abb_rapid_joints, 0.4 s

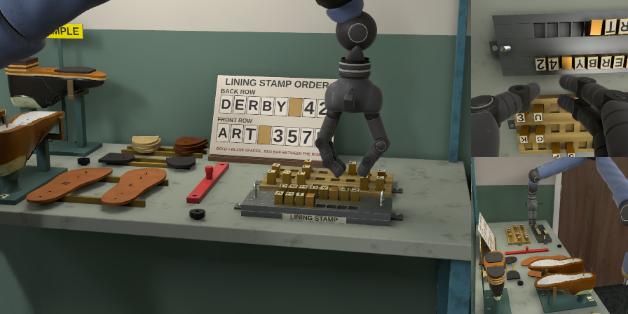R joints 12 121 -39 98 -60 27 15, 418 -898 884, 0 1 -100, 25 97 1, 24, tips 0 -24 177, 15 22 178, -15 22 178. Torso joints 531. Base. Camera -1084 -784 1294, 96 7 -25, 7 -100 -1
MoveAbsJ [11.6,121.3,-39.4,97.8,-60.1,26.9,15.2], vmax, fine, tool0;
g_MoveTo 23.9;
Set_thumb [0.0,-24.0,176.8];
Set_index [15.2,22.5,177.6];
Set_middle [-15.2,22.4,177.6];
Set_torso [530.8];
Set_base [0.0,0.0,0.0];

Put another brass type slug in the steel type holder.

MoveAbsJ [10.5,113.9,-31.0,88.1,-70.8,23.8,57.9], vmax, fine, tool0;
g_MoveTo 23.8;
Set_thumb [0.0,-24.3,176.0];
Set_index [15.2,22.6,177.6];
Set_middle [-15.2,22.5,177.6];
